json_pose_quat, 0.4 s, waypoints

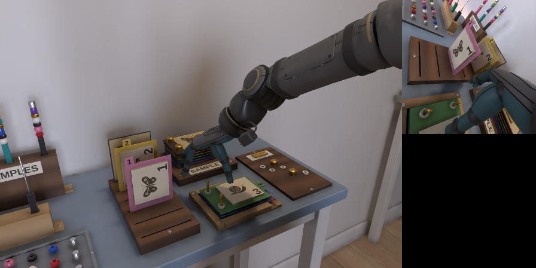R 498 -36 69, 0 0 -100, 82 57 0, 81, tips 13 -10 103, 18 88 105, 4 89 105. Base. Camera 48 268 399, 77 -50 -40, -55 -84 -2
{"arm": {"position": [0.498, -0.036, 0.069], "rotation": [0.002, -0.462, -0.887, 0.000], "gripper": 0.081, "thumb": [0.013, -0.010, 0.103], "index": [0.018, 0.088, 0.105], "middle": [0.004, 0.089, 0.105]}, "base": [0.000, 0.000, 0.000]}

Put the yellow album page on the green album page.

{"arm": {"position": [0.501, -0.038, 0.078], "gripper": 0.074, "thumb": [0.013, 0.000, 0.104], "index": [0.018, 0.082, 0.105], "middle": [0.004, 0.082, 0.105]}}
